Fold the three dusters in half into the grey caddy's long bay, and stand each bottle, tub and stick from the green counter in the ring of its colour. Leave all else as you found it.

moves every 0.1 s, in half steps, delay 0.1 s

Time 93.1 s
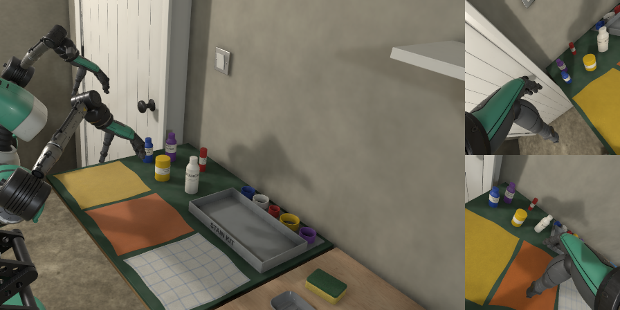C525 R430655561500600500582500557096t515488623i521606624m504606625r487607622l472604602e399638467 L384636636500600499419499442096t515512623i521394624m504394625r487393622l472396602e307634663

hold
R499494499 L499494499
R496480498e490478495 L494480497e515498505
R494464497501500499500e482456492 L493464496501500499500e524490508
R494450497e478436491 L493450496e521476502
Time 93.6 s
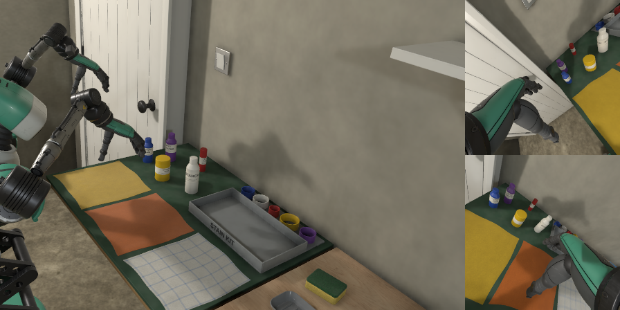C525 R430652561500600501582500557096t515488623i521606624m504606625r487607622l472604602e398636467 L384633635500600499419499442096t515512623i521394624m504394625r487393622l472396602e308634663

R494446497e479432495 L494444497501500499500e520468498
R497444497e479432498 L499444499e516466493
R500452500e483438497 L501454501e510468493
R501458501e486442497 L501460501e506468495
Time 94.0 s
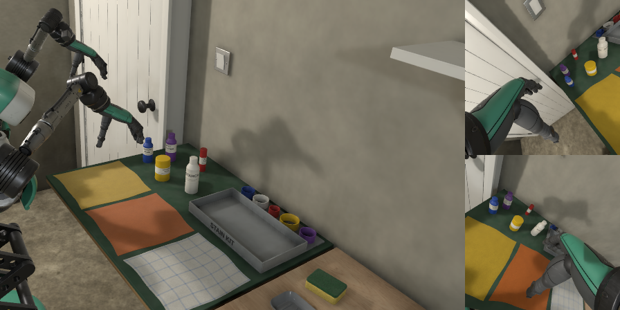C525 R429641560501600501582499557096t515488623i521606624m504606625r487607622l472604602e393622466 L383621635501600500419501442096t515512623i521394624m504394625r487393622l472396602e312628663

R501460501e486444497 L501460501e503466494
R500460500e486446497 L501460499e504466493
R500464500e489448497 L500462500e503468494
R501462501e490448498 L501462501e500466494
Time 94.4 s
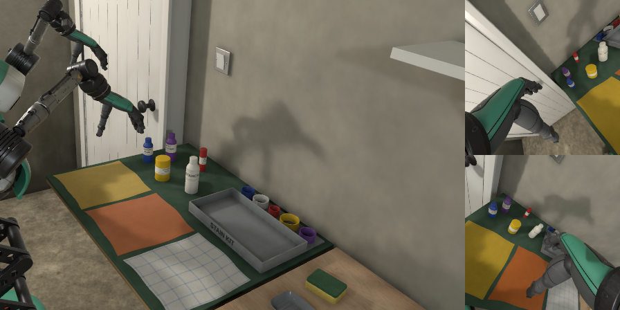C525 R429632560501600501582499557096t515488623i521606624m504606625r487607622l472604602e390610466 L383613635501600500419501442096t515512623i521394624m504394625r487393622l472396602e313621661

R503464500e490448498 L501464501e497466494
R503462500e490448498 L501464501499500501500e499466493
R501462501e492448500 L503462503e499464493
R501466501e494448500 L504466502e497466494
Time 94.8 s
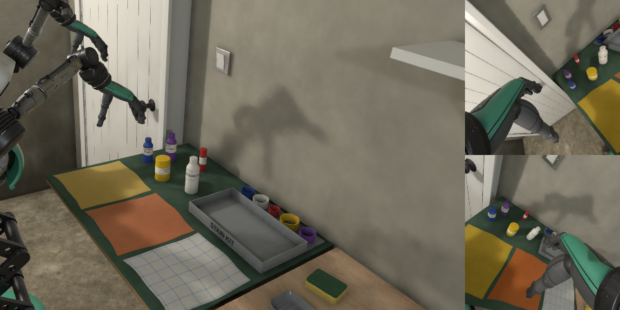C525 R430624560501600501582499557096t515488623i521606624m504606625r487607622l472604602e388599465 L383605635500600500419500442096t515512623i521394624m504394625r487393622l472396602e313613660

R501478501e497454500 L504478502e494472497
R503492503499500501500 L504492502
L503502503499500501500
L503502503
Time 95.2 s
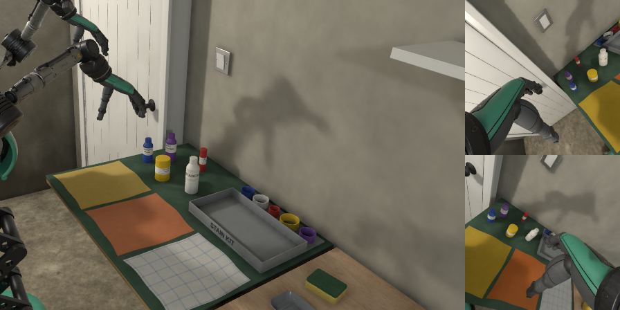C525 R430621561500600500582500557096t515488623i521606624m504606625r487607622l472604602e388590465 L384601635500600500419500442096t515512623i521394624m504394625r487393622l472396602e312608659

hold
hold
hold
B500497500
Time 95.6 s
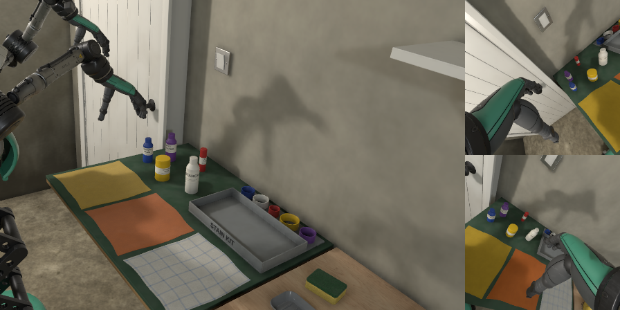C525 R430621561500600500582500557096t515488623i521606624m504606625r487607622l472604602e388590466 L384601636499600499419499442096t515512623i521394624m504394625r487393622l472396602e313608659

B500491501
B500483503
B501476504
B501469505
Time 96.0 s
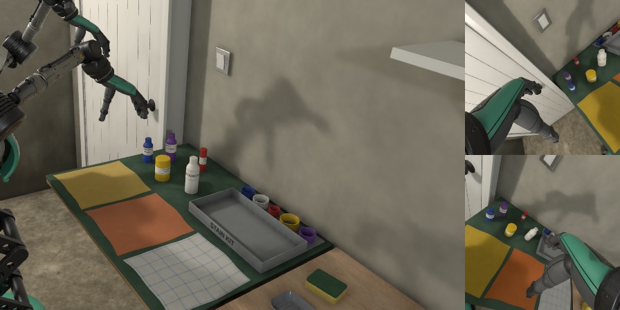C525 R432621559500600500582500558096t515488623i521606624m504606625r487607622l472604602e390590463 L386601633500600499419499442096t515512623i521394624m504394625r487393622l472396602e314608656

B502462505
B502455506
B502450507
B501446508
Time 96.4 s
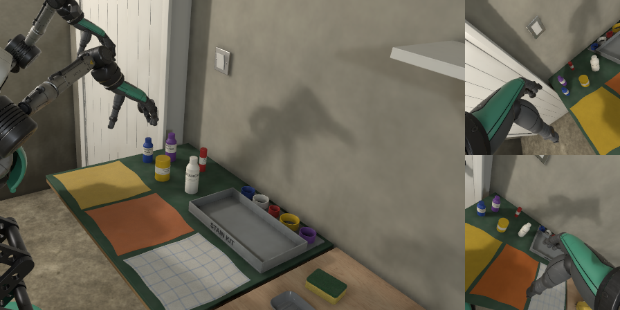C525 R443621547500600500581500559096t515488623i521606624m504606625r487607622l472604602e401590453 L395601621500600499420499440096t515512623i521394624m504394625r487393622l472396602e322608645

B502443509
B502439509
B503437509
B503436509
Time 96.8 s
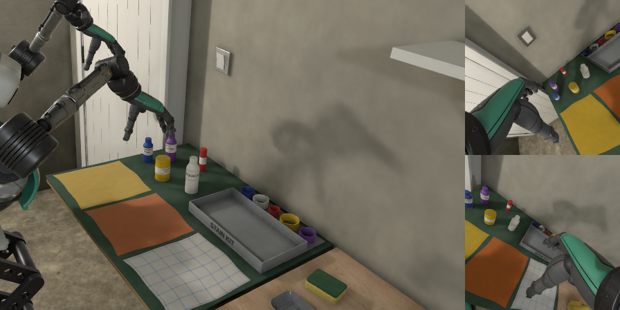C525 R457621531500600500579500561096t515488623i521606624m504606625r487607622l472604602e417590436 L408601603500600499421499438096t515512623i521394624m504394625r487393622l472396602e334608626

B503437509
B502437509
B502439509
B502442509
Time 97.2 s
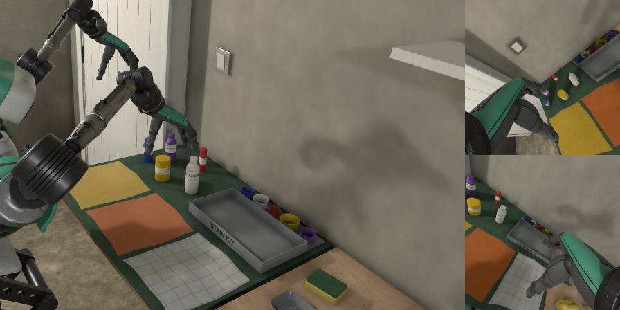C525 R475621514500600500578500563096t515488623i521606624m504606625r487607622l472604602e436590418 L423601585499600499423499436096t515512623i521394624m504394625r487393622l472396602e348608606

B502446508
B502450507
B502455506
B501461506
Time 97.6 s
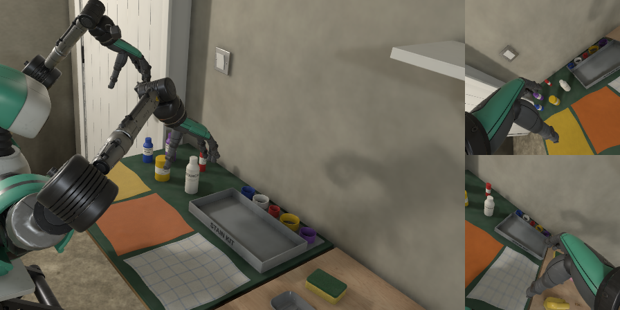C525 R489621500500600500576500565096t515488623i521606624m504606625r487607622l472604602e454590403 L436601570499600499424499434096t515512623i521394624m504394625r487393622l472396602e361608588

B501468505
B501475504
B500483502
B500490501
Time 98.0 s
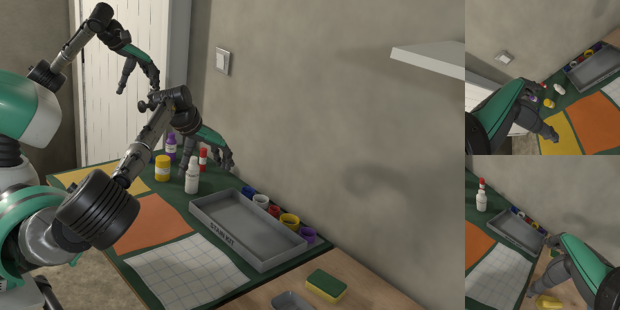C525 R497621492500600500575500566096t515488623i521606624m504606625r487607622l472604602e464590394 L443601561499600499425499433096t515512623i521394624m504394625r487393622l472396602e369608578

hold
hold
hold
hold
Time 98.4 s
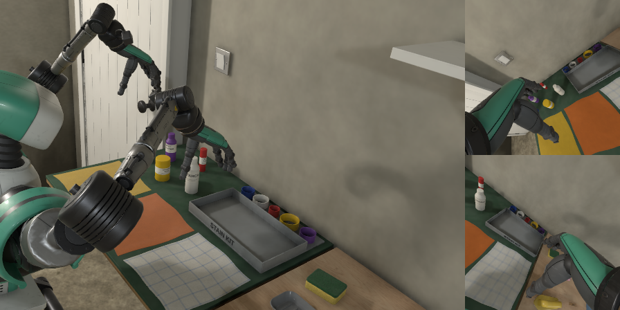C525 R498621491500600500575500566096t515488623i521606624m504606625r487607622l472604602e466590392 L444601561499600499425499433096t515512623i521394624m504394625r487393622l472396602e370608576

hold
hold
hold
hold
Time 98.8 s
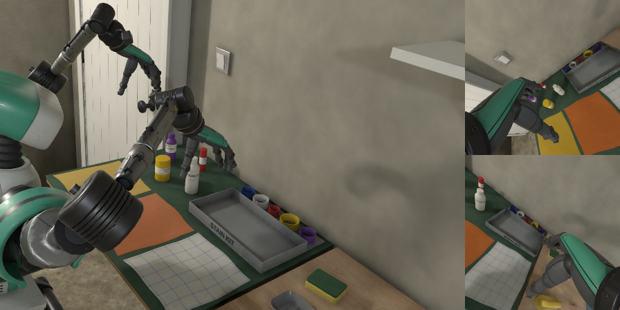C525 R498621491500600500575500566096t515488623i521606624m504606625r487607622l472604602e466590392 L444601560499600499425499433096t515512623i521394624m504394625r487393622l472396602e370608576

hold
Li499500500m500505500r500501500
Li497500500m500529496r500518501l500505503
Li496500500m501554477r500547490l503533506
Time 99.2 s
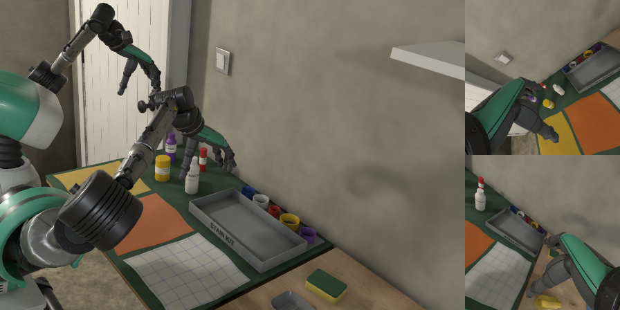C525 R498621491500600500575500566096t515488623i521606624m504606625r487607622l472604602e466590392 L444601561499600499425499433096t515512623i521394624m504397625r487394622l472396602e370608576

Li495500500m502553460r502563461l507560489
Lm502532455r503545449l507558460
Lr502519457l502531454
Lm500501489l501506469
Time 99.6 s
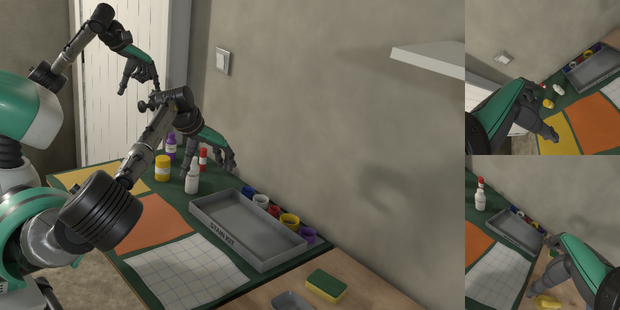C525 R498621491500600500575500566096t515488623i521606624m504606625r487607622l472604602e466590392 L444601560499600499425499433072t515512623i515395624m506456582r490459579l478461580e370608576

Lm500501496l500498490
Lr500500497l501499496
Ri499500500m500496500
Ri497500500m500476497r500484501l500495502
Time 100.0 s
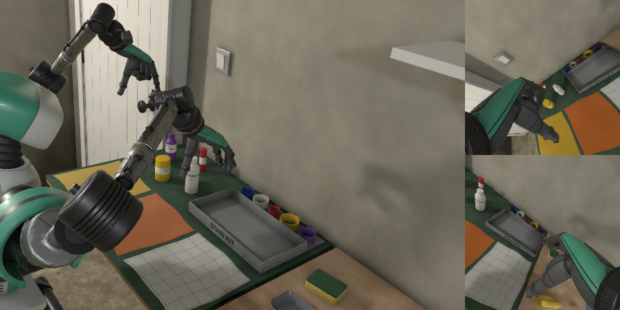C525 R498621491500600500575500566096t515488623i521606624m504606625r487607622l472604602e466590392 L444601560499600499425499433072t515512623i515395624m506457574r490460567l478461561e370608576

Ri496500500m501449480r500456492l502471507
Ri495500500m502445456r502438465l506442491
Rm502465456r503452448l507441463
Rm501487473r503478457l505466455
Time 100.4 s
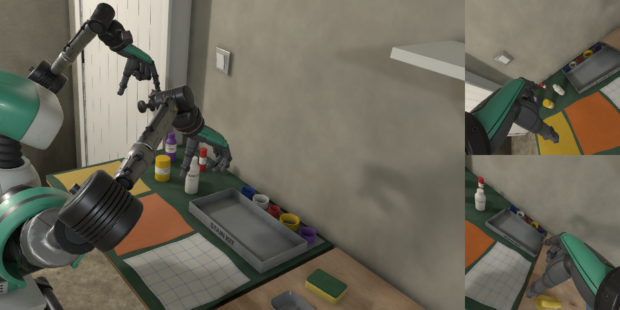C525 R498621491500600500575500566074t515488623i516605624m505549594r488550601l475558604e466590392 L444601560499600499425499433072t515512623i515395624m506457574r490460566l479461560e370608576

Rl501492466
Rm500499495r500500495l500500489
Rr500500496l500501495
R500504500t500505502i500490502 L502504496t500495502i500510502
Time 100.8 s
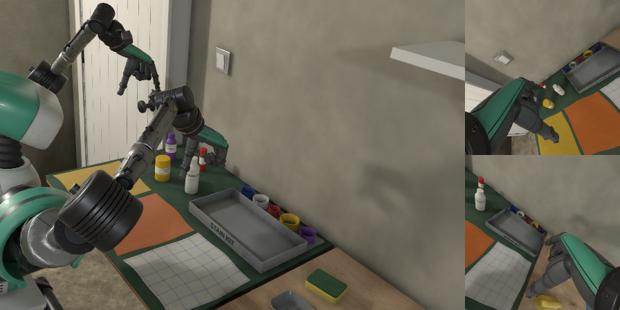C525 R498621491500600500575500566072t515488623i515605624m506544576r490540569l479538562e466590392 L444601560499600499425499433072t515512623i515395624m506457574r490460566l479461560e370608576

R501512499t500510502i500484502 L506516492t500490502i500516502e490496501
R503522494500498500500t500511501i500484501 L513534482500502500500t500489501i500516501e480494502
R506530492t500512500i500489500 L519550474500504500500t500488500i500511500e480494502
R507542490501496501500t500510500i500496500 L527568464t500490500i500504500e486498502
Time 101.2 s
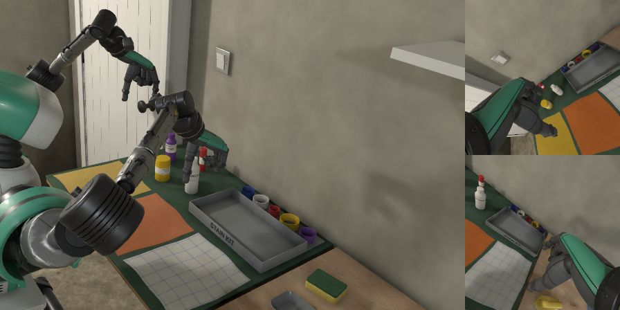C525 R498624491500600500575500566053t515498625i515589626m506544575r490540567l478539560e467591391 L446606558499600499425499434053t515502625i515411626m506457574r490460566l479461560e368607576

R512556489501496501500t500511500i500495500 L533580459499504499500t500489500i500505500e496506504
R512570486501496501500t500506501i500491500m500500499r500500499l501500499 L535590456499504499500t500494501i500509500l500500499e510520507
R512574486500494500500t500499500i500499500m501500500l501500500 L537592455499506499500t500501500i500501500l500501500e521528508
R512574486500494500500t500502500i500501500m501500500 L537592452499506499500t500498500i500499500e527528505
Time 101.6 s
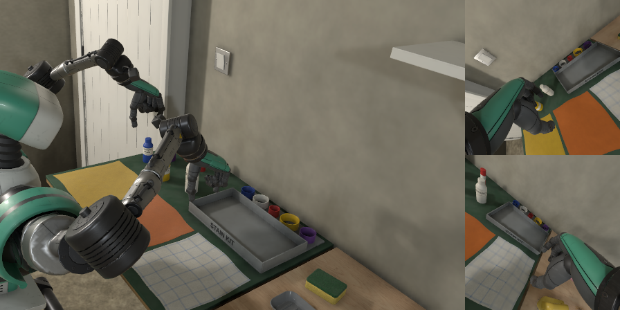C525 R501637488499600501573500568038t515509625i515581626m506544574r490540566l479539559e470598387 L453623549500600499423499436038t515491625i515419626m506457574r490460566l479461559e368609577

R513576485500494500500t500511499i501490499m500500499r500501499l500500499 L536592453t500490499i501510499m500500499r500500499l500500499
R513576485501494501500t500498500i500500499m499500500r499500500l499500500 L536592453499504499500t500502500i500500499m500499500r500500501l501500500
R513576485t500500499i500502500l500499500 L537590452499506499500t500500499i500498500
R513576485501496501500r500500501l500500501 L536592453499506499500m500500501r500500501
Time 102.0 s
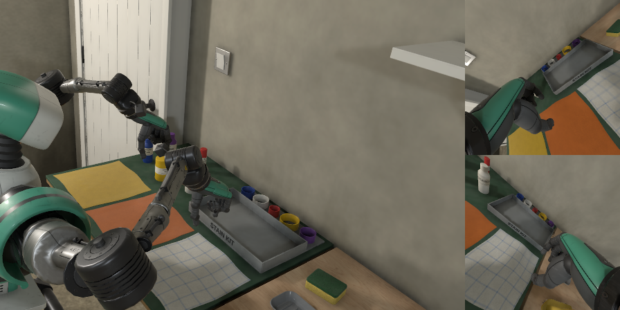C525 R504653485498600501570500571035t515512625i516578625m506544574r490540565l478539559e474609383 L460643539500600498421499439035t515489625i516422625m506456574r490460566l479461559e375615577

R512576486501494501500 L536592453499506499500e541530491
R512576486500494500500 L536592453e549538487
R513576488500494500500e505560487 L536592453499504499500
R513576488500494500500e493516490 L536592453499504499500
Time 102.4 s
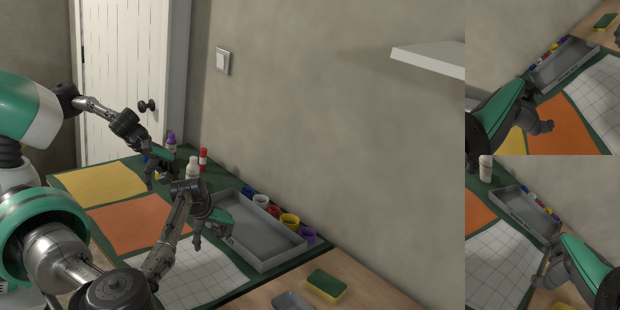C525 R507669482498600501567501574037t515511624i515583625m506544574r490540566l479539560e477625379 L468662529501600497419499442037t515489624i515417625m506457575r490460566l479461560e384622576

R512572486500496500500 L536590453499506499500
R509566486500496500500 L533586456
R509552489501496501500 L530578461499504499500
R507538490 L527564467499504499500
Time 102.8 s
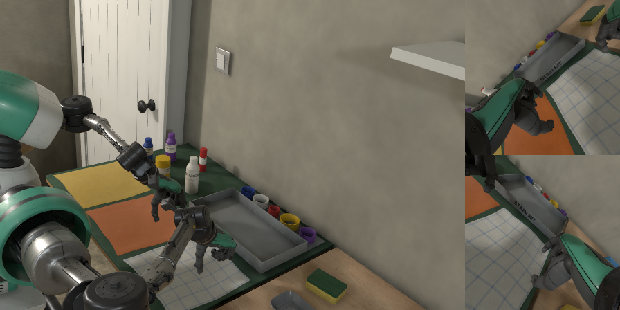C525 R510685479497600502564501577037t515511624i515583625m506544574r490540566l479539560e476625377 L476683519501600497416499445037t515489624i515417625m506457575r490460566l479461560e396632570

R504528493 L518546475
R502518496500500500500 L510528485
R501508499
hold
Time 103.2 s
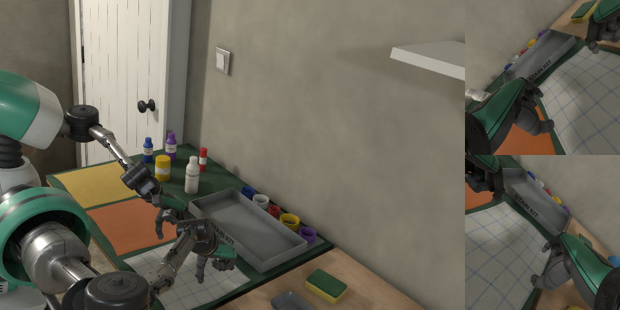C525 R511689478497600502564501577037t515511624i515583625m506544574r490540566l479539560e475625377 L478690515501600496416499446037t515489624i515417625m506457575r490460566l479461560e399636568

hold
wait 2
R499500499 L500500500
R499510496 L497512497
R499522493 L495524491500502500500
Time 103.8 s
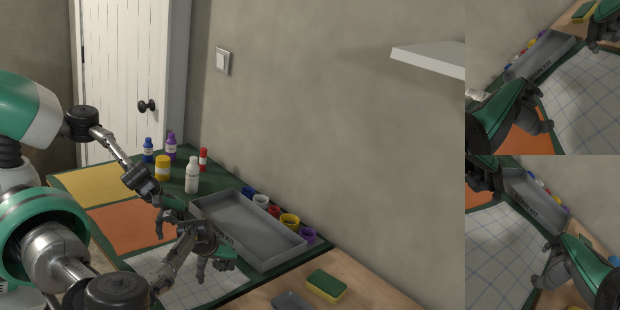C525 R511689478497600502564501577037t515511624i515583625m506544574r490540566l479539560e475625377 L478690516501600496416499446037t515489624i515417625m506457575r490460566l479461560e399636568

R499532490 L493532490
R500534489 L493534490
R499530493 L495532494
R500524497 L497526497
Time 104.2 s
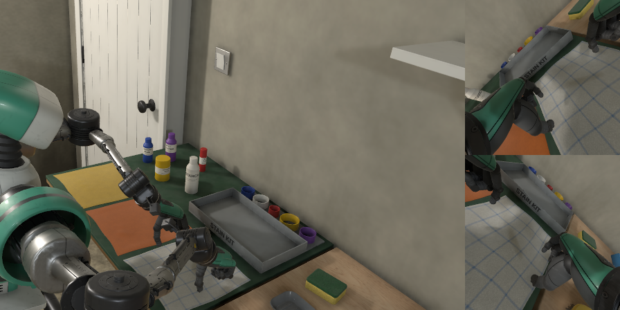C525 R511695476497600502564501577037t515511624i515583625m506544574r490540566l479539560e475624377 L477696514501600496415499447037t515489624i515417625m506457575r490460566l479461560e400639567

R500518500 L500518500
R500512500 L500512500
R499508499 L500506500
R497506500 L499506499
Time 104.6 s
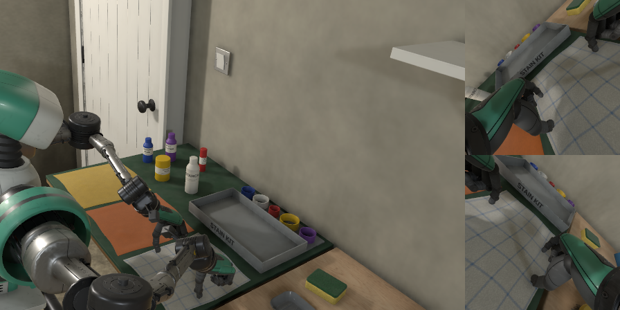C525 R511699476497600502564501577037t515511624i515583625m506544574r490540566l479539560e476626378 L477700514501600496415499447037t515489624i515417625m506457575r490460566l479461560e400641567

R497506500 L500506500
R499508501 L500506500
L500506500
R499506499t500500501 L500508500
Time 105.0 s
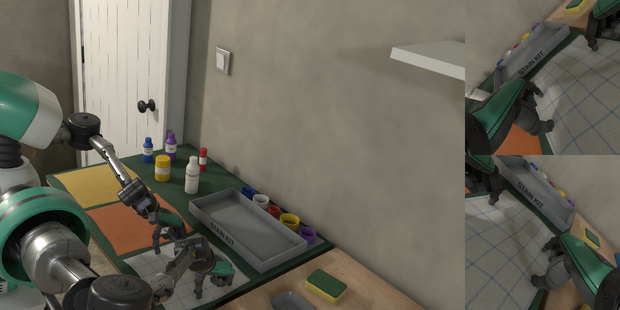C525 R511700476498600502564500577038t515511624i515583625m506544574r490540566l479539560e476626378 L477701513501600496415499447037t515489624i515417625m506457575r490460566l479461560e400642567

L500510500
L500508500t500500501
hold
hold
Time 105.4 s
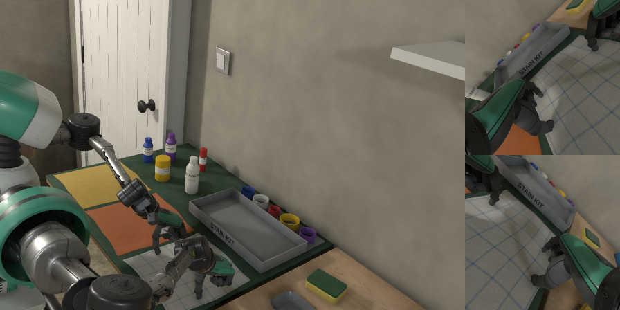C525 R511700476497600502564500577037t515512625i515583625m506544574r490540566l479539560e476626378 L477701513502600496415500447037t515489624i515417625m506457575r490460566l479461560e400642567

R500508500t500504500i500495500 L500510500t500495500i500505500
R500508500499500501500 Lt500496500
hold
Ri500499500 Lt500496500
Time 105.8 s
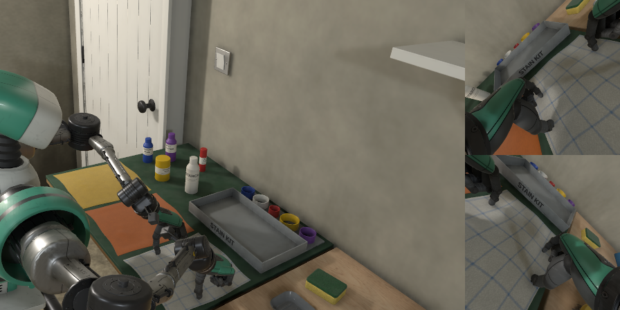C525 R511700476497600502564501577037t515512625i514583625m506544574r490540566l479539560e476627378 L477701513501600496415499447037t515489625i515417625m506457575r490460566l479461560e400642567

Ri501500500
hold
Ri501495500r500500499l500500499 Li501500500
Rt500508499i501490500m501500497r500500497l500500497
Rt501512498i502486499l501500497 Lt500501500
Rm500500497r500500497 Lt500496500i500505500m500500499r500500499
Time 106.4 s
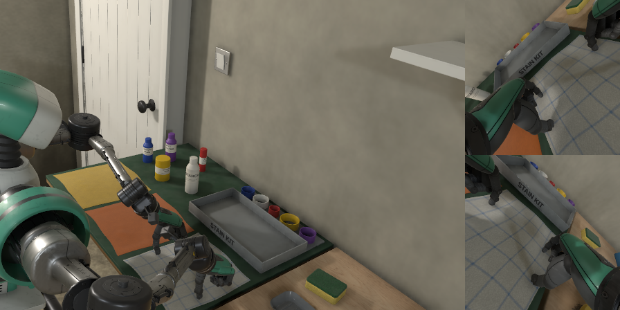C525 R511700476497600502564501577034t515514624i515582625m506544573r490540564l478539558e476627378 L477701513501600496415499447037t515488625i515417625m506457575r490460566l479461560e400642567

Rt500510499i501486499m500500497r500500497l501501497 Lt501491499i501510499m500500497r500500497l500500498
Rt500507499i501486498m500500497 Lt501487499i501513499
Rt500506499m500500497r500500497 Li501513499m500500497r500500497l501500497
Rt500506499i501487498m500500497r500500497l500500498 Lt501485498i501511499m500500497r500500497l501499497
